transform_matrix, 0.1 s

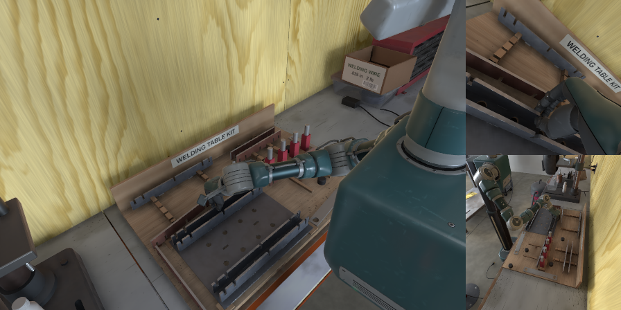R 528 -17 58, 3 -2 -100, 99 -13 4, 0, tips 15 37 124, 24 52 125, 6 54 125, -10 43 56, -22 41 51. Base. Camera 22 350 749, 58 -53 -62, -70 -71 -6
matrix: 0.131 0.991 0.033 0.528 0.991 -0.130 -0.023 -0.017 -0.018 0.036 -0.999 0.058; gripper: 0.000; thumb: 0.015 0.037 0.124; index: 0.024 0.052 0.125; middle: 0.006 0.054 0.125; ring: -0.010 0.043 0.056; little: -0.022 0.041 0.051
base: 0.000 0.000 0.000

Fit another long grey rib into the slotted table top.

matrix: 0.131 0.991 0.031 0.527 0.991 -0.130 -0.024 -0.017 -0.019 0.034 -0.999 0.058; thumb: 0.015 0.036 0.124; index: 0.024 0.053 0.125; middle: 0.007 0.054 0.125; little: -0.021 0.041 0.051
